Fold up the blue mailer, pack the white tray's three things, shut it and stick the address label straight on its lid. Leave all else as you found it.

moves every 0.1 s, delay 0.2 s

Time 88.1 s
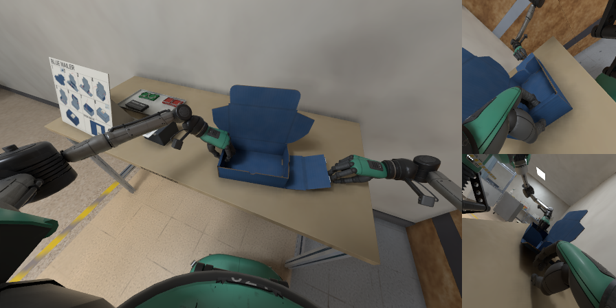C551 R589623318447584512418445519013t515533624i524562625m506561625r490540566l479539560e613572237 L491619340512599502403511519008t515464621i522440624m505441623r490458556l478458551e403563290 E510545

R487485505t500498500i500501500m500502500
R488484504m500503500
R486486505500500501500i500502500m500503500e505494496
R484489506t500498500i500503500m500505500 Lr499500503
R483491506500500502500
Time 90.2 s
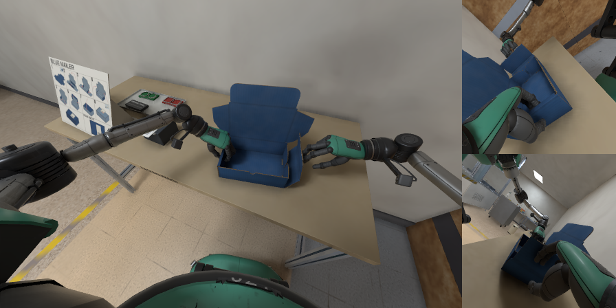C551 R563604323444582513420443518042t515519624i524574625m506577625r490540566l479539560e615571235 L491619340512599502403511519008t515463621i522440624m505441623r490457556l478458551e403563290 E510545

R477504508 Lr499501503
R477507507t500497500i500504500m500505500
R479509507500500499500i500503500m501502500
R480511506499500496500t500501500i500500501m500498500 Lt501491496
R483511506498500492500t500506500i500498500r500500499l500500499
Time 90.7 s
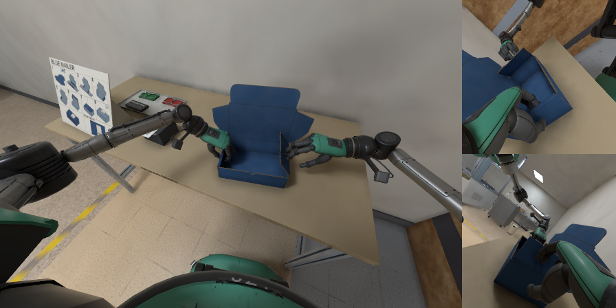C551 R551606326444582513420443518052t515514624i524579625m506582625r490540566l479539560e612573239 L491620340512599502403511519008t515463621i522440624m505441623r489458556l478458551e403563290 E510545

R486510505497500488500t501513499i499494500m500494500r500500498l500500498
R490509504496500484500t502522496i499490499m500491498r500500497l501500497
R493508503496500482500t501519496i499490499m500491498r500500497
R495508503496500482500t501511498i500495499m500496499r500500497l501501497
R495507503496500483500t500503500i501500500m500503501r500500497e501488514
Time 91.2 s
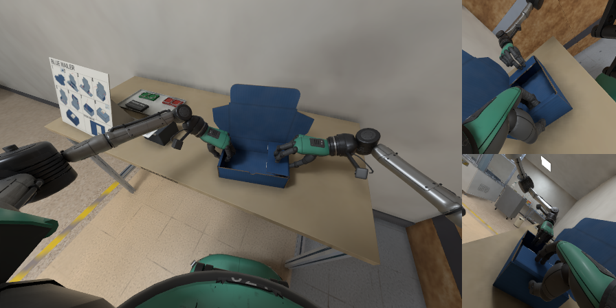C551 R545610327461591509411460520037t515522624i523574625m506575624r490540564l479539557e611571244 L491620340512599502403511519008t515463621i522440624m505441623r489458556l478458551e403563290 E510545

R496507503496500484500t500501500i500501500r500501498e500489514 Lt501490497
R497508502496500486500i500502500e498491513 Lr501500503
R498507502497500487500t500505499i500498500m500498500r500501501l500500501
R500506502497500489500t501505500
R501505502497500491500
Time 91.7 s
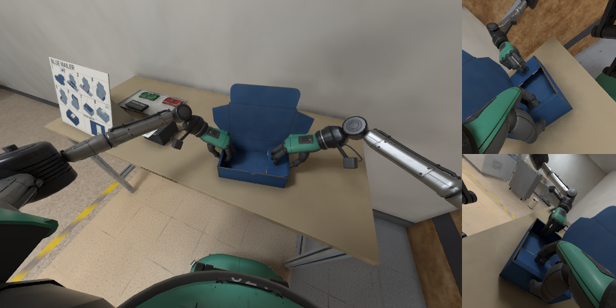C551 R545613327487599503404487523037t515523624i523573625m506576625r490541561l479540555e611565250 L491620340512599502403511519008t515463621i522440624m505441623r490457556l478458551e403563290 E510545

R502505502498500492500i500497500m500498500r500500501
R502505502498500493500t500504499i500497500m500498500 Lr499501503
R502505501498500494500t500504499i500496500m500497500
R503504502l500500501
Rt500504500m500498500
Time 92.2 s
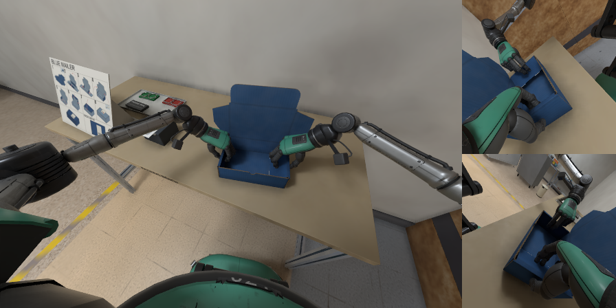C551 R546614327502600500403502523031t515526623i524571625m506573624r490541562l479540556e610564254 L491620340512599502403511519008t515463621i522440624m505441623r490457556l478458551e403563290 E510545

R502503502i499497500
Ri499496500m500498500
Rt500503499i499495499m500497499
Rt500504500i500494499m500497500
R501502502 Lt500491497
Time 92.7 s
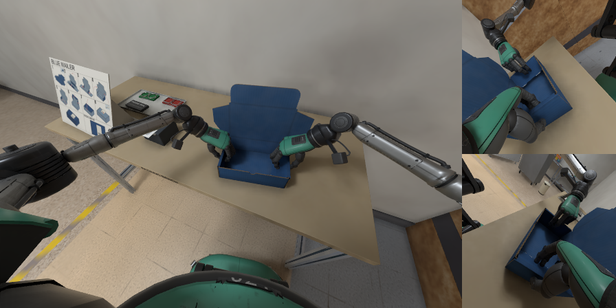C551 R547615327503600499403503523028t515528624i523570626m506572625r490541563l479540557e610564253 L491620340512599502403511519008t515463621i522440624m505441623r489457556l478458551e403563290 E510545

R502502502501500504500
R503503502502500510500t501505499i500494499m500496499
R505503502503500514500t501507498i499494499m500496499
R505504502503500514500t501508498i499493499m500496499l500500499 Lr501501503
R504504503503500514500t501508498i499492498m500496499r500500499
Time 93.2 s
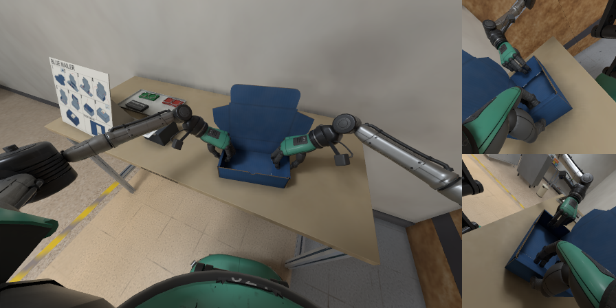C551 R547615327495600501403495523025t515529624i524568625m506569625r490541563l479540557e611566250 L491620340512599502403511519008t515463621i522440624m505441623r489457556l478458551e403563290 E510545

R504504503503500514500t501508498i499491498m500495499 Lt501492496
R504504503503500515500t501509498
R504505503503500515500t500510498i499491498m500495499l501500499
R503505503503500515500t500511497m500494498r500500499 Lr499501503
R502505503503500514500t500511497i499490497m499493497
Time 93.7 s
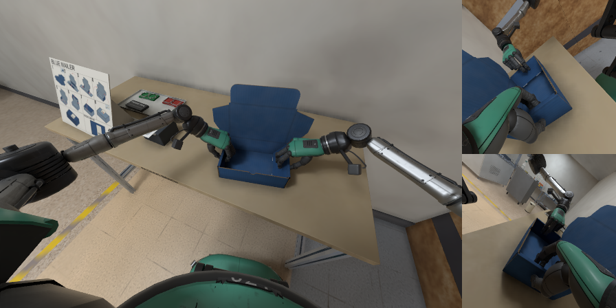C551 R548615327471595507407470521019t516533623i523566625m506567625r490541562l478540556e612570244 L491620340512599502403511519008t515463621i522440624m505441623r490457556l478458551e403563290 E510545

R501505504502500510500
Rt500511497i499490497r499501499l500500499
hold
Rt500511497i498490497m500494498 Lt501491497
Rt500512496m500493498r500500499 Lr500500504
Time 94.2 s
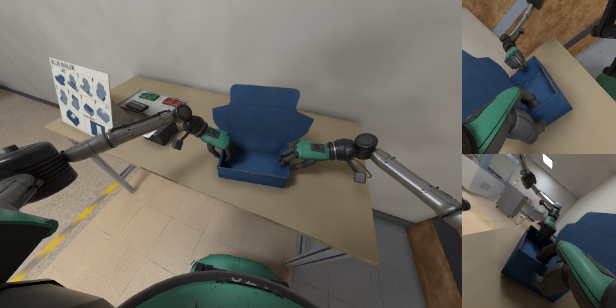C551 R549616328456589510413455520013t517537622i524564625m506565624r490541560l479540555e610573242 L491620341512599502402511519008t515464621i522440624m505441623r489458556l478458551e403563291 E510545

Rt500513495i498489496m500493497
Rt500514495m500492497r500500499l500501499
R497503503499500498500t500515495i499488496 Lt500491498
R496503504498500492500t500516494m500492496r500501499
R495503504497500487500t500517493m500491496e504488510
R494504504496500484500t500519492i498487495r500501498l500500499
R494504504496500483500t500512496i499493497m499495498r500500499
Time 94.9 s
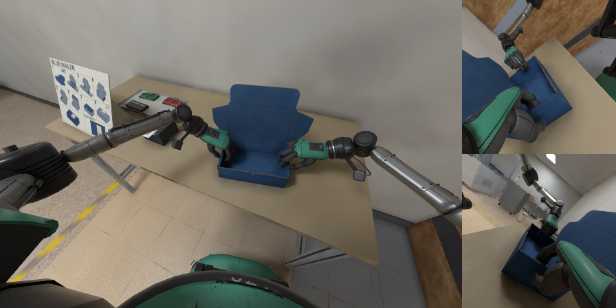C551 R549615328465593508409464521012t516536622i524562625m507563623r490542559l478541553e611571244 L490620341512599502402511519008t515463622i522440624m505441623r489457556l478458551e403563291 E510545

R494505504496500483500t500502499i500499500m499500500r500499500l500500501
R496506503496500485500t500505499m500500501r500498508l501498506 Lt501492497
R497506503t501520493i499493498m500495499r500499505l501498504
R498504503499500497500t503532485i497485494m500487495r500501500l501500500 Lt501492496r500501503
Rt503532485m499487495r500500497
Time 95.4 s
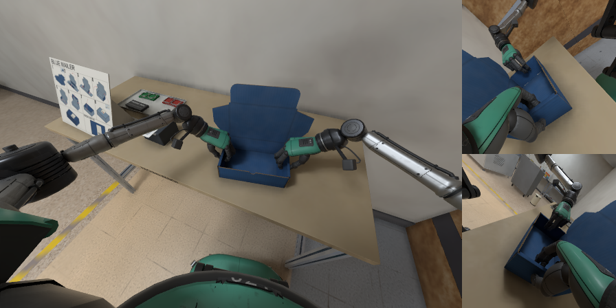C551 R548616328489599503403489523013t516534623i524562624m506563623r490541563l479539557e612566250 L491619340512599502403511519007t515463622i522440624m505441623r489457556l478458551e403563290 E510545

R499504502500500502500i498485495r500500497l501501498
R500504502502500508500r500500497l500501498
R502504502503500514500l500500498
R502503502503500517500m500487494r500501497l500500498
R502503502503500518500
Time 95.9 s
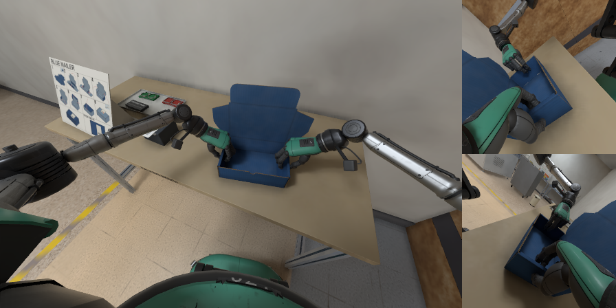C551 R548616327480598505405480522011t516536623i524562625m506563624r490541559l479541553e612567247 L491619340512599502403511519008t515463621i522440624m505441623r489457556l478458551e403563290 E510545

R501503502504500518500i497483494m500485493l500501498 Lr501500503
R501502503504500515500t503529486i497483493r499501499
R499502503502500509500
R498501503t503527487i498481492m498483491 Lr500501503
R497501503500500502500
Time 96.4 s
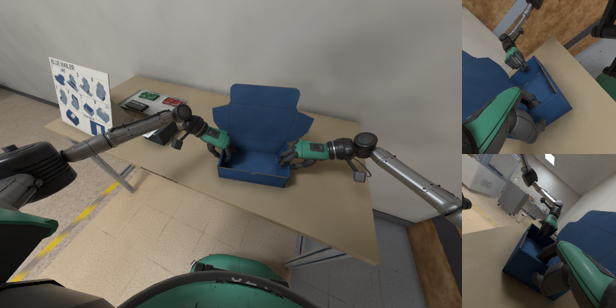C551 R549616327457590510412456520011t516538622i523564626m507564625r490543556l478541551e611573242 L490619340512599502403511519008t515463621i522440624m505441623r490457556l478458551e403563290 E510545

Lr499501503
hold
Lt501491497
R497501503499500497500
R495501503498500491500
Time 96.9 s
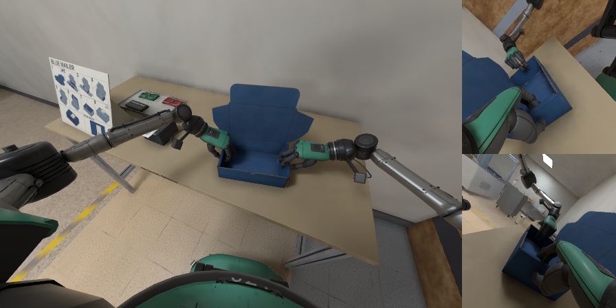C551 R549616327457590510413456520009t516538622i524561625m505562624r489543556l478541551e611573242 L490619340512599502403511519008t515463621i522440624m505441623r489457556l478458551e403563290 E510545

R494501504497500486500t502521491i497488495m500488494e504487511
R493501504496500484500t501517494i498490497m500491496
R494502504496500483500t501509497i499496499m500496498
R494503504496500483500t500501499i501501500m500501500
R495504503497500487500t500501499i501502500m500502501
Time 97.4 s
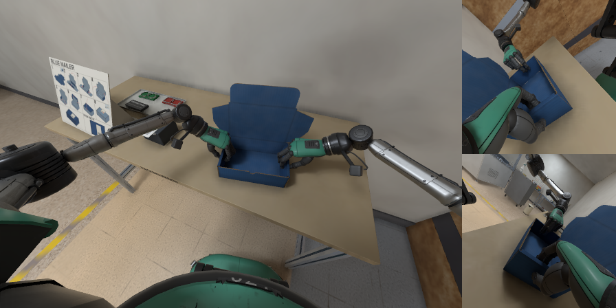C551 R548616328478597505405478522009t516536623i523560624m505560623r489543556l478541551e612567247 L491619340512599502402511519008t515463621i522440624m505441623r489457556l478458551e403563290 E510545

hold
L498517499
Rt500501500i500502501m500502501r500499502l500499502
Rt499495502i499499501m501498501r501498510l501498509
Rl501498508
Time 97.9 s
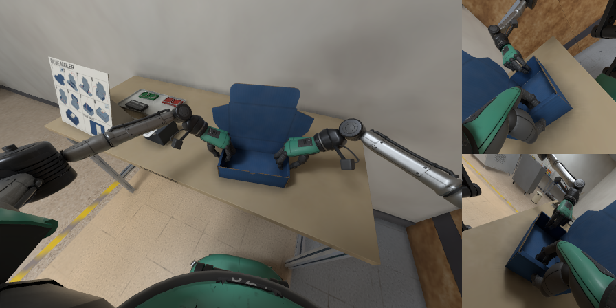C551 R548616327490599503403490523013t516534622i524562624m505563624r490542557l478541551e612565249 L491619340512599502403511519008t515463621i522440624m505441623r489457556l478458551e403563290 E510545

Rt500505499i499498499m500498499r500499506
Rt502521493i499492497m499493496r500500499l500500499
Rt504533486i498486494m499487493r500500497
Rt504532485i498485494m500486493r500500497l501500497 Lt500491498
R500500503500500504500t504531485i497484494m500485493r500500497 Lr500501504
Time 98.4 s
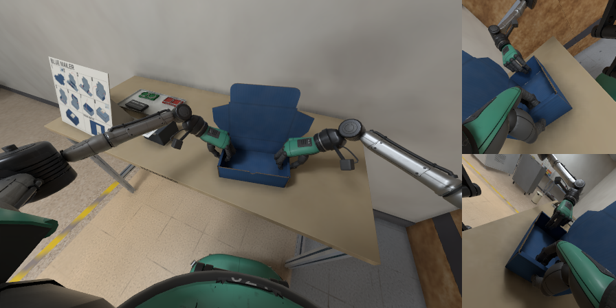C551 R548617327490599503403489523011t515535623i524560624m506561624r490540564l479539558e612565249 L490619340512599502403511519008t515463621i522440624m505441623r489457556l478458551e403563290 E510545

R501500502502500510500r500500497l501501498
R501500502503500516500r500500497l500500498
R501500502504500518500t504530485i499488495m498488495r500500497l500500498 Lt501492497
R501500502504500518500t504530486i499487495l500500498
R501500502504500518500t504529486r500501497l500501498 Lt501492496r500500503
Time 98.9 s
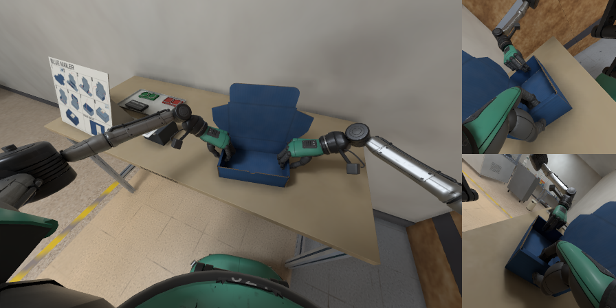C551 R549616327473596506407472522004t515538622i522557624m506557623r490540560l479539554e612568245 L490619340512599502402511519008t515463622i522440624m505441623r489458556l478458551e403563290 E510545

R500500502503500514500i497486494m500486492l500501498
hold
Ri498484493r499501499l500501499
hold
hold
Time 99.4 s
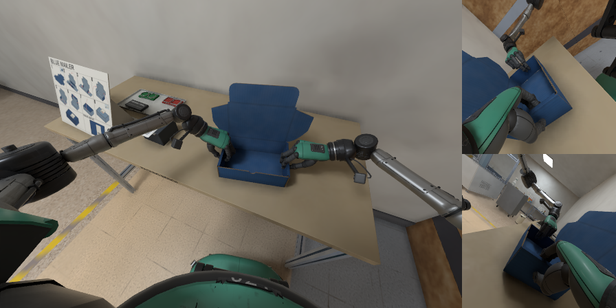C551 R549616327457590510413456520004t514539622i523558624m506559624r490541557l479541551e611572242 L490619340512599502403511519008t515463621i522440624m505441623r490457556l478458551e403563290 E510545

R496500503498500494500m499485491r500502499
R495501503497499487500
R494501503496499483500e503484514
R494502503496500482500
R495504503496500484500
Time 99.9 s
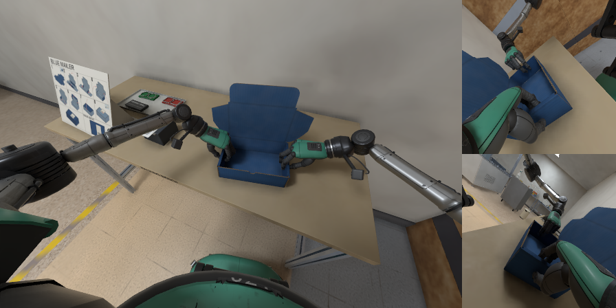C551 R549617327471596507407470521004t515539622i525557624m503558624r490543556l478541551e612569245 L490619340512599502403511519008t515463621i522440624m505441623r490457556l478458551e403563290 E510545

R496509503497500488500
R497515503498500493500
R498520502499500496500i496487494m502487494
R499520502t505531485i496488495m502488495
R499520502t503524490i498491497m501491497
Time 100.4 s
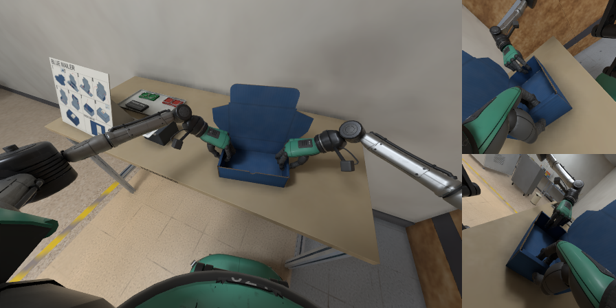C551 R548618328489599504403488523003t515538622i524556623m504557622r490543556l478541551e612566250 L490620341512599502402511519008t515463621i522440624m505441623r490457556l478458551e403563291 E510545

Rt501508498i500497499m499497499
Rt500499500i501500500m499500500
Rt500499500i501501500m499501500
Rt500500499i501502500m499502500
Rt500500499i501503500m499503500
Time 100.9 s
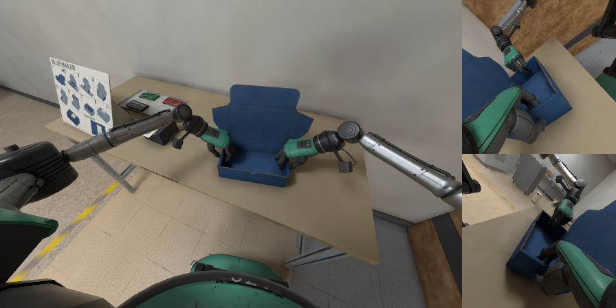C551 R548618329490599506403489522008t515534623i524556624m504557623r490543554l478541551e612566250 L491619341512599502402511519008t515463621i522440624m505441623r490457556l478458551e404563291 E510545

Rr500500502
Rm499500500
Rt499502499m500499500
hold
Rr500500503
hold
Rt499503500 Lr500501503
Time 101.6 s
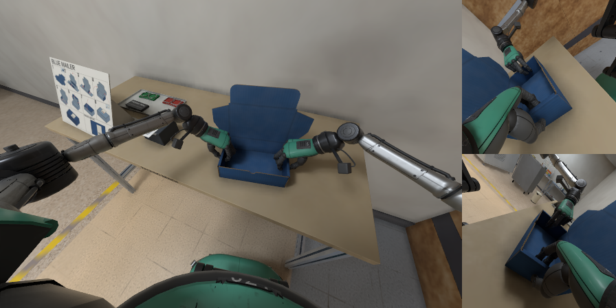C551 R548619329490599506403488522012t515532623i525559624m503559623r490543554l478541551e612566250 L491619341512599502402511519008t515463621i522440624m505441623r490457556l478458551e404563291 E510545

Rr499500504
R502510500t499497501i500505501m501505501r499499509l500499501 L499511499t500498500i500496501m500496501r500501505l500501501
R502500500t499495501i499507501m502507502r499498510l501498505 L499501499t500501501i501494501m501494502r500503508l501503503
R501485501t499492501i499509501m502509502r500499513 L499486499t500505502i501493501m501492502r500502507l501503503
R500467501t500494501r500501510 L500468500t500508502i501494500m501494501r500502510l501501506
R499452500t501495501i500505501m501505501r500500505l500500502 L499453500t500510502i501496500m500495501r500500505
R499448498t501496500i500504500m501505500r500499500 L499449498t500511501i501495500m500495500r500499502l500500503e495480504
R499460499r500499499l500500502 L499460498t500508501r500499499l500500502
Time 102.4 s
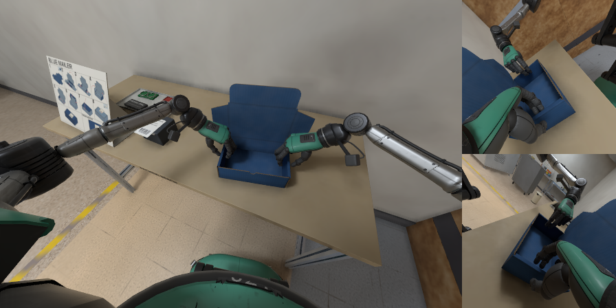C551 R548607327490599503403489523030t514524624i524570625m506569625r490542568l479539556e613562248 L490608339510599499402511519025t515471623i523431625m506431625r490461567l479461557e402559290 E510545

R500479501m500502500r500499498 L500480500m500498500
Rt500499500l500500502 Lr500500499
R500501500 L500501501
Rl501500501
hold
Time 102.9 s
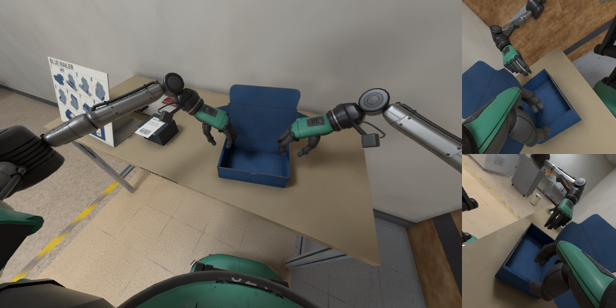C551 R548597327490599503403490523036t515521624i524572625m506573625r490540567l478539559e614559250 L490598339510599498402510519036t515479624i524427625m506428625r490460566l478461559e401555291 E510545

hold
R500501499
R500500498 L499500499
L499500498
hold
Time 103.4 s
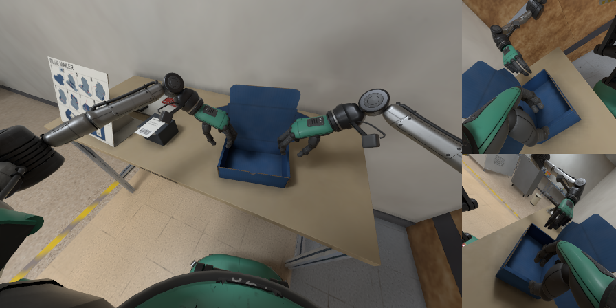C551 R548597327490599503403490523036t515521624i524572625m506573625r490540566l479539559e614559249 L490598339510599498402510519037t515479624i524427625m506428625r490460566l478461559e401555291 E510545

R499500499
hold
hold
R507486499499507499500 L484495491500495501500
R514471497499514499500e513482488 L469489482500490503500
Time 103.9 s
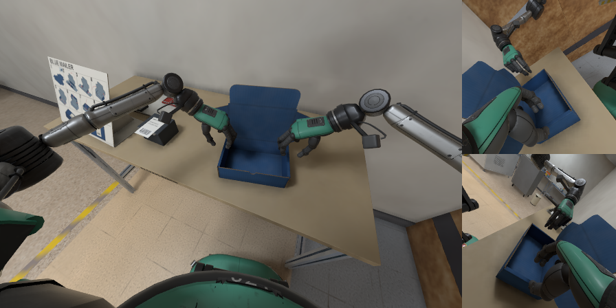C551 R548596326490599503403490523036t515521624i524572625m506573625r490540566l479539559e614559249 L490598339510599498402510519037t515479624i524427625m506428625r490460566l478461559e400555291 E510545

R518461496499518498500 L459485476500487504500
R518461495499518498500 L459485475500487504500
R518462497498519498500 L459485476500487504500
R519463498498519499500 L460486477499487504500
R518463498498518499500 L461486477499488504500
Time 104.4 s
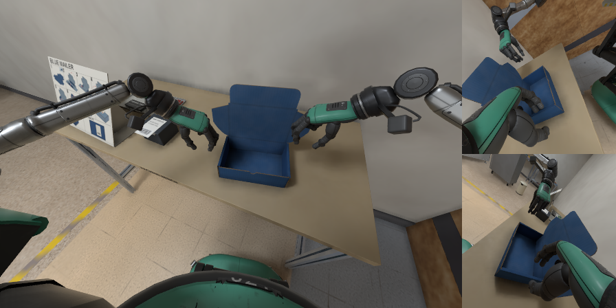C551 R556579325494600503413493550036t515521624i524572625m506573625r490540566l479539559e620550243 L471591328505600501400505498037t515479624i524427625m506428625r490460566l478461559e383546275 E510545

R518462497499518498500 L463487479499489503500
R518462497498518498500 L476491486499493502500
R518462497498518498500 L490497494
R518463498498518498500
R518463499498518498500
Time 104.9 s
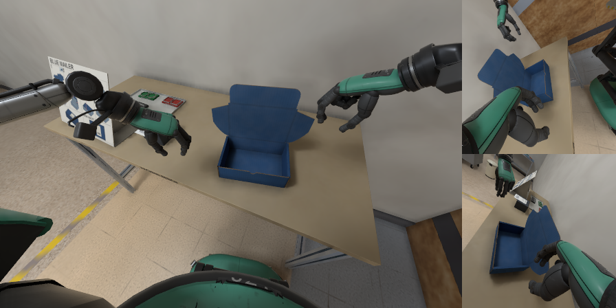C551 R565560323497600502434497575036t515521624i524572625m506573625r490540566l479539559e623542238 L457586320500600500401500483036t515479624i524427625m506428625r490460566l478461559e375535259 E510545

R518463498498518498500
R517465497499517498500
R510477497499511499500
R504491499
hold
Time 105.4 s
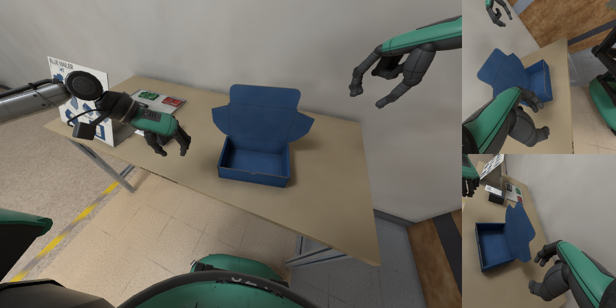C551 R574544322500600500458499591036t515521624i524572625m506573625r490540566l479539559e624536239 L457586320500600500401500483036t515479624i524427625m506428625r490460566l478461559e375535259 E510545

R500500501500500499500
hold
hold
hold
hold
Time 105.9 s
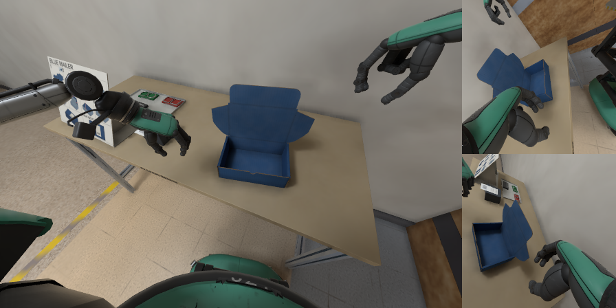C551 R574543322500600500458500591036t515521624i524572625m506573625r490540566l479539559e623536239 L457586320500600500401500483036t515479624i524427625m506428625r490460566l478461559e375535259 E510545

R500500501 L500499500
hold
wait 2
B501502501
B505510504
L499500501 B510521509
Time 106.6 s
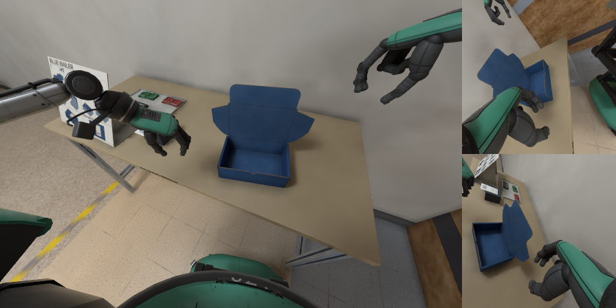C551 R574543322500600500458500591036t515521624i524572625m506573625r490540566l479539559e623536239 L457586320500600500401500483036t515479624i524427625m506428625r490460566l478461559e375535259 E510545

B516532513
B520542518
B525551521
B527557524
R499499500 B529561525
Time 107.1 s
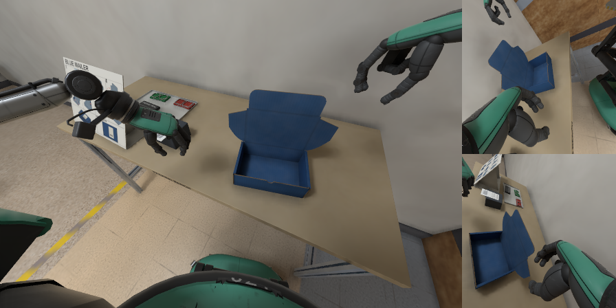C551 R574543322500600500458500591036t515521624i524572625m506573625r490540566l479539559e623536239 L456586320500600500401500483036t515479624i524427625m506428625r490460566l478461559e374535259 E510545

B530563526
B530563526
B529560526
B527556524
B524549520
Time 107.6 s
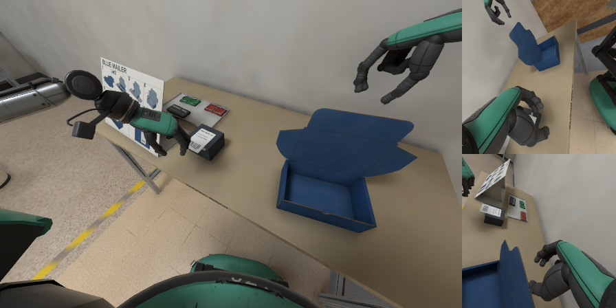C551 R574543322500600500458501591036t515521624i524572625m506573625r490540566l479539559e624536239 L457586320500600500401500483036t515479624i524427625m506428625r490460566l478461559e375535258 E510545

B519540516
B514530512
B509518508
B505509504
B506507504
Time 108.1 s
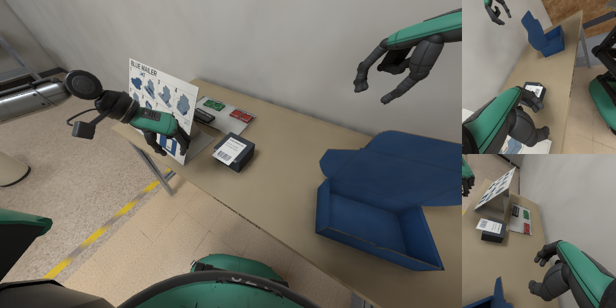C551 R574543322501600499458501591036t515521624i524572625m506573625r490540566l479539559e624536239 L457586320501600499401501483037t515479624i524427625m506428625r490460566l478461559e376535258 E510545

B511515507
B519525512
B525535516
B531543520
B536549523
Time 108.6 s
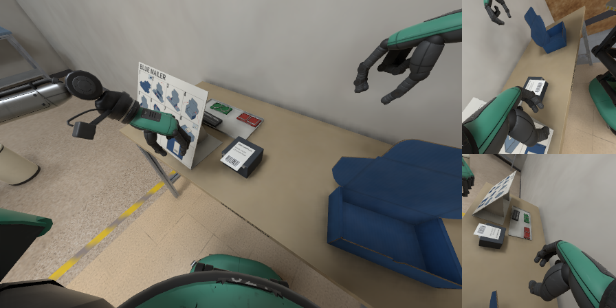C551 R574543322500600500458500591036t515521624i524572625m506573625r490540566l479539559e623536240 L456585321500600500401500483036t515479624i524427625m506428625r490460566l478461559e374535259 E510545

B539553525
B541556526
B541557527
B541556527
B538553525
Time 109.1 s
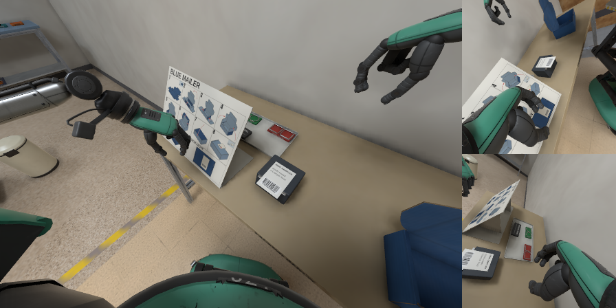C551 R574543322500600500458500591036t515521624i524572625m506573625r490540566l479539559e623536239 L456586320500600500401500483036t515479624i524427625m506428625r490460566l478461559e375535259 E510545

B534547522
B529539519
B523531515
B516522510
B508511505
